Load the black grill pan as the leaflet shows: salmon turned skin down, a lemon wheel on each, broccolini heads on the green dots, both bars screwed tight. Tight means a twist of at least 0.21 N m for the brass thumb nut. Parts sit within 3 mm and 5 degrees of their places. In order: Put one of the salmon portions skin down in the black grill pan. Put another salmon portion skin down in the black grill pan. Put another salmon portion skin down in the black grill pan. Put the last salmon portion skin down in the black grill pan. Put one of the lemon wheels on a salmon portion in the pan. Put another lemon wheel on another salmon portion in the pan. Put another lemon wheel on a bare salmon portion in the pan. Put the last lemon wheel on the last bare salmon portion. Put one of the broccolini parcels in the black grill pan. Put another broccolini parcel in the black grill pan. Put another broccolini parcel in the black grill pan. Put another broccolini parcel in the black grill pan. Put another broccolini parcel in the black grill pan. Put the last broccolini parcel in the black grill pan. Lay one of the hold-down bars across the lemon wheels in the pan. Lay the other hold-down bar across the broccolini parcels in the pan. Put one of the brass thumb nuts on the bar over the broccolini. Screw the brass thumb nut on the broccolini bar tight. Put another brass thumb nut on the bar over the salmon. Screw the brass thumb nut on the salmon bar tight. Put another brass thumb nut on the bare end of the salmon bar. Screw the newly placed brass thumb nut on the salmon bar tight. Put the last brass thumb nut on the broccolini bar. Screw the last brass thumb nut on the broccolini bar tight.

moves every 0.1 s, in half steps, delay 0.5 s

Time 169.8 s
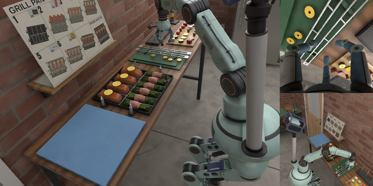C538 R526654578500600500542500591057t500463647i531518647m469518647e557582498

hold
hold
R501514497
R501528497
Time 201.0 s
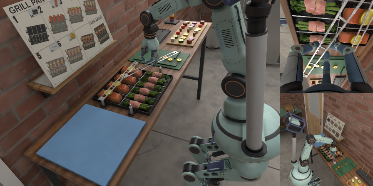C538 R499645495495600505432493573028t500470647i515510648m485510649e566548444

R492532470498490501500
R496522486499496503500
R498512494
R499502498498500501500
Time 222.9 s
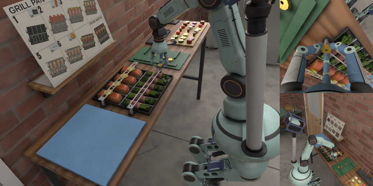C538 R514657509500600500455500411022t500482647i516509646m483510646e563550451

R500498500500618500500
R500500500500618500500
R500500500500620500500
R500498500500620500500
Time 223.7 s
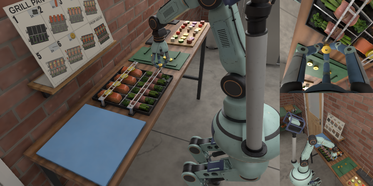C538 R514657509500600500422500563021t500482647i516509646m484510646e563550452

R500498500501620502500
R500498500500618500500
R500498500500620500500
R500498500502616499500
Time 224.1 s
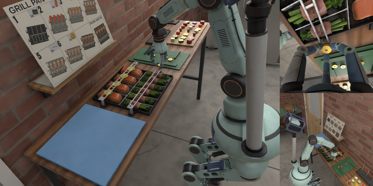C538 R514657509501600500488500599021t500482647i516509646m484510646e563550452

R500498500500616500500
R500498500500618500500
R500498500500618500500
R500498500500608500500
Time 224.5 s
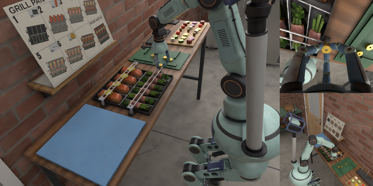C538 R514657509500600500570500572021t500482647i516509646m484510646e563550452

R500498500500588500500
R500498500500556500500
R500498500500524500500
Rt500514493i484491491m514488491
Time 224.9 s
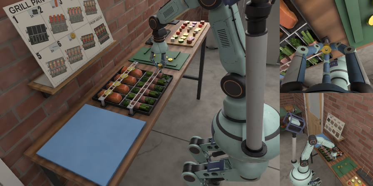C538 R514657509500600500598500482021t500482647i516509646m484510646e563550452

hold
hold
hold
hold
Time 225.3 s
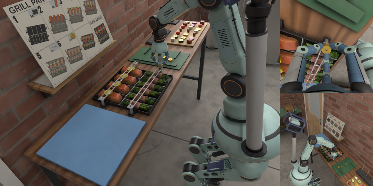C538 R514657509500600500581500441021t500482647i516509646m484510646e563550451

R502496499
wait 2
Rt500511495i488493494m511492494
Rt500504498i496497498m504497498
Rt500499500i501501500m499500500
Rt500497500i503502500m497501500
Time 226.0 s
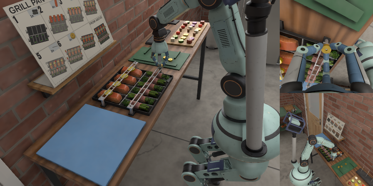C538 R514657509500600500581500441022t500481647i516509646m483509646e563550451

Rt500496500i504503500m496502500
Rt500494499i505503500m495504500
Rm497503500
Rt500498500i502501500
R500500500500496500500
R500500500500474500500
R500498500500446500500
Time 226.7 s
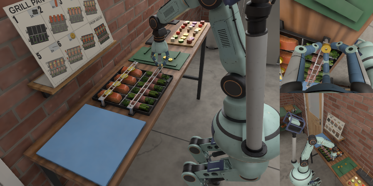C538 R514656509500600500581500441032t500476647i520512646m479511646e563550451

R498498501500416500500
R498498501500392500500
R500498500500382500500
R502498499500380500500
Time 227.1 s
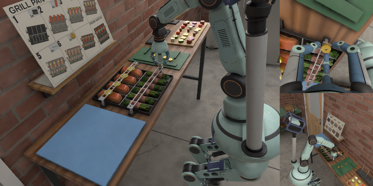C538 R514656509500600500585500448036t500474647i522513646m478513646e563550451

R502500499500382500500
R500500500500384500500
R500500500500382500500
R500500500500380500500
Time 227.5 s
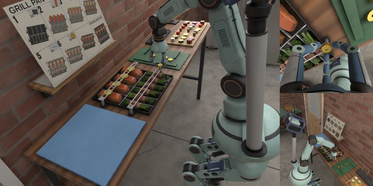C538 R514656509500600500600500507036t500474647i522513646m478513646e563550451

R500500500500382500500
R500500500500382500500
R500500500500382500500
R500500500500382500500
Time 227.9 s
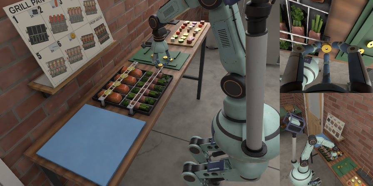C538 R514656509500600500547500588036t500474647i522513646m478513646e563550451

R500500500500382500500
R498500501500382500500
R498500501500382500500
R500500500500382500500
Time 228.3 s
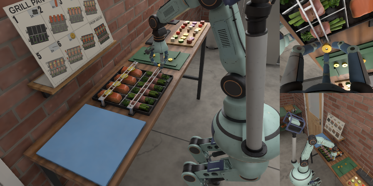C538 R514656509500600500462500592036t500474647i522513646m478513646e563550451

R500500500500384500500
R500500500500382500500
R500500500500382500500
R500500500502382499500
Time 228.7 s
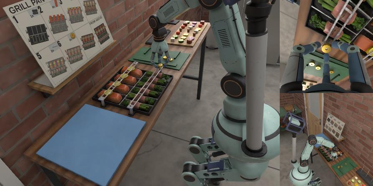C538 R514656509500600500404500528036t500474647i522513646m478513646e563550451

R500502500502382499500
R500502500500382500500
R500502500500380500500
R500502500500386500500
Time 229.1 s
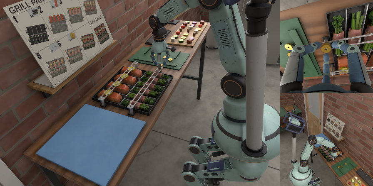C538 R514656509500600500417500444036t500474647i522513646m478513646e563550451

R500502500500402500500
R500500500500428500500
R500500500500462500500
hold
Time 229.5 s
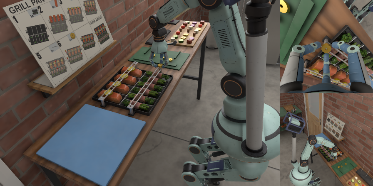C538 R514656509500600500480500402036t500474647i522513646m478513646e563550451

hold
R500500500500500500500
hold
Rt500506500i496498500m504498500
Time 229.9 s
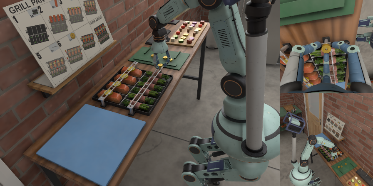C538 R514656509500600500543500410036t500474647i522513646m478513646e563550451

hold
Rt500506500i496498500m504498500
Rt500506500i496497500m504497500
Rt500501499i496497500m504497500
Rt500500499i500499500m504497500
Rt500505498i497498498m502499499
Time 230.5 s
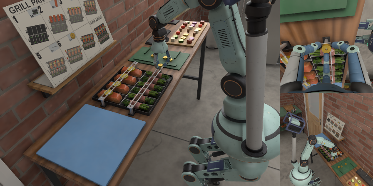C538 R514656509500600500545500411032t500477647i521512647m479512646e563550451

Rt500511497i491495496m508496496
Rt500513495i487493494m511494494
hold
R502500499500514500500i487492494m511493494
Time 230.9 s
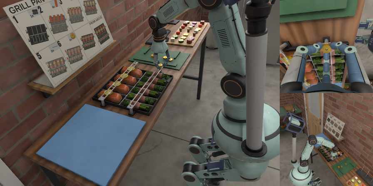C538 R514656509500600500545500411024t500480647i518510647m483509647e563550451

R502500499500540500500
R502500499500570500500t500512495i486492493m513492493
R502500499500598500500t500514494i484491492m514491492
R500500500500612500500i484491491m515490491
R499500498500618500500
R499500498500620500500t500514493
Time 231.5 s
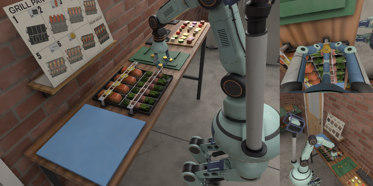C538 R514656509500600500537500407022t500482647i517510646m484510646e563550451

R500500500500618500500
R500500500500616500500
R500500500500616500500
R500500500498616501500
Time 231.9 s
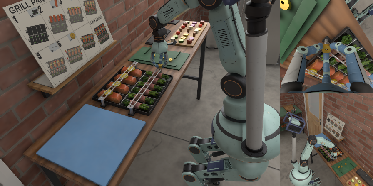C538 R514656509500600500454500411021t500482647i517509646m484509646e563550451

R500498500498618501500
R500498500500618500500
R500500500500618500500
R500500500500618500500
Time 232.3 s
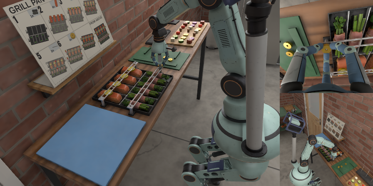C538 R514656509500600501402501479021t500482647i517510646m484510646e563550451

R500498500500620500500
R500498500500616500500
R500500500500616500500
R500498500500620500500
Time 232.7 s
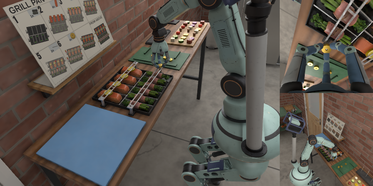C538 R514657509500600500421500562021t500482647i517510646m484510646e563550451

R500498500500618500500
R500498500500620500500
R500498500502616499500
R500498500502618499500
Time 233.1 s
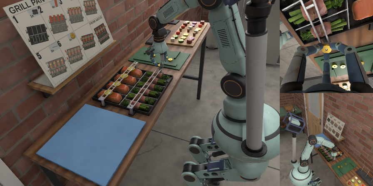C538 R514657509500600500499500600021t500482647i517510646m484510646e563550452

R502498499500618500500
R502498499500620500500
R502498499500618500500
R502498499500606500500t500514494i483492491m514489491
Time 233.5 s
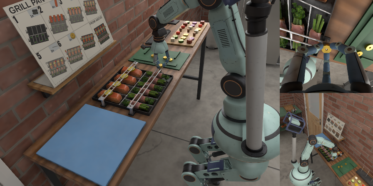C538 R514657509500600500577500564021t500482647i517510646m484510646e563550452

R502498499500588500500
R502498499500556500500
R500498500500524500500
hold
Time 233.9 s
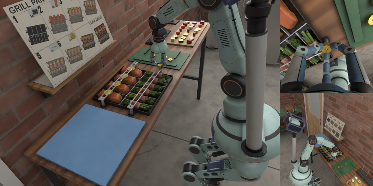C538 R514657509500600500598500482021t500482647i517509646m484510646e563550452

Rt500512495i486493493m512491493
Rt500510496i488494495m510492495
Rt500505498i494497497m505496497
Rt500501500i499500500m501500500
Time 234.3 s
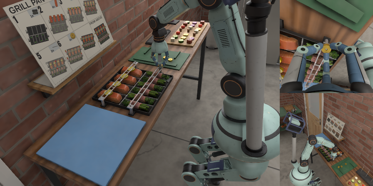C538 R514657509500600500581500441021t500482647i517510646m484509646e563550451

Rt500498500i502501500m498501500
Rt500496500i503502500m497502500
Rt500493499i505503499m494503499
Ri505502500m495503500
Ri503501500m497502500
Rt500499500i501500500
R500500500500486500500
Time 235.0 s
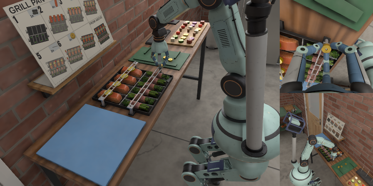C538 R514656509500600500580500441027t500479647i519511647m482510647e563550451

R500498500500462500500t500501500
R500498500500436500500
R500498500500412500500
R500498500500396500500
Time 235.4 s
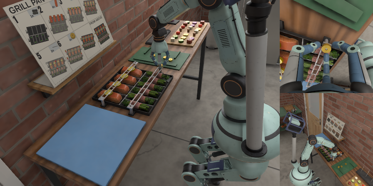C538 R514656509500600500580500441037t500473647i523513646m477513646e563550451

R500500500500392500500
R502500499500392500500
R502500499500390500500
R500500500500390500500
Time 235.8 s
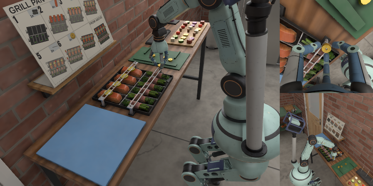C538 R514656509500600500598500481036t500474647i523513646m477513646e563550451

R500500500500392500500
R500500500500392500500
R500500500500392500500
R498500501500392500500
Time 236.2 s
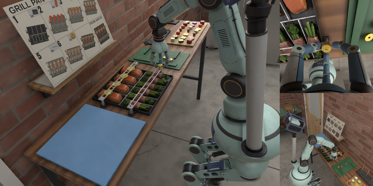C538 R514656509500600500581500559036t500474647i523513646m477513646e563550451

R498500501500392500500
R500502500500392500500
R500502500500390500500
R500500500500392500500
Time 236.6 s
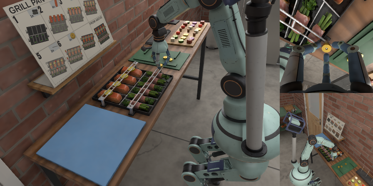C538 R514656509500600501523499597036t500474647i523513646m477513646e563550451

R500500500500392500500
R500500500499394498500
R500502500499392498500
R500504500500402500500
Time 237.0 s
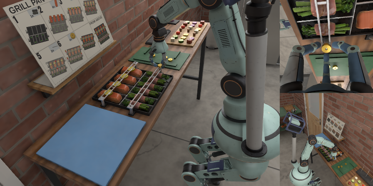C538 R514656509500600501436499577036t500474647i523513646m477513646e563550451

R500504500500424500500
R500500500500448500500
R500500500500478500500
hold
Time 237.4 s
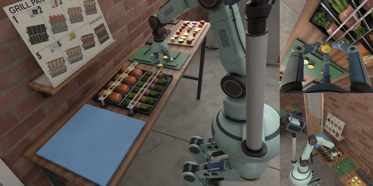C538 R514656509500600500400500507036t500474647i523513646m477513646e563550451

hold
hold
hold
hold
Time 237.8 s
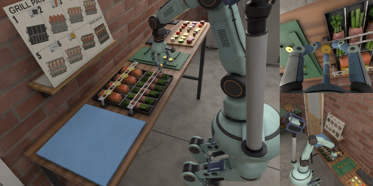C538 R514657509500600500405500467036t500474647i523513646m477513646e563550452

R500502500
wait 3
Rt500505500i496498500m504498500
hold
Rt500505500i496498500
Rt500505500i496498500m504498500
